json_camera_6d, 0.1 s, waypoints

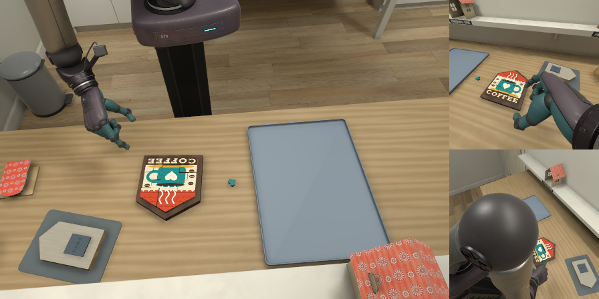R -249 -48 798, 60 46 66, -2 83 -56, 46, tips 16 7 120, 14 94 124, 6 43 74, -10 40 66, -21 39 60. Base. Camera 750, -4 -55 -83
{"arm": {"position": [-0.249, -0.048, 0.798], "rotation": [0.802, -0.320, -0.505, -0.018, 0.831, -0.556], "gripper": 0.046, "thumb": [0.016, 0.007, 0.120], "index": [0.014, 0.094, 0.124], "middle": [0.006, 0.043, 0.074], "ring": [-0.010, 0.040, 0.066], "little": [-0.021, 0.039, 0.060]}, "base": [0.000, 0.000, 0.000]}

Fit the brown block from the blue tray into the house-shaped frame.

{"arm": {"position": [-0.244, -0.075, 0.787], "rotation": [0.801, -0.321, -0.506, -0.018, 0.831, -0.556], "gripper": 0.070, "thumb": [0.017, -0.012, 0.123], "index": [0.016, 0.103, 0.125], "middle": [0.006, 0.043, 0.073], "ring": [-0.010, 0.040, 0.065], "little": [-0.021, 0.039, 0.059]}, "base": [-0.001, 0.000, 0.000]}
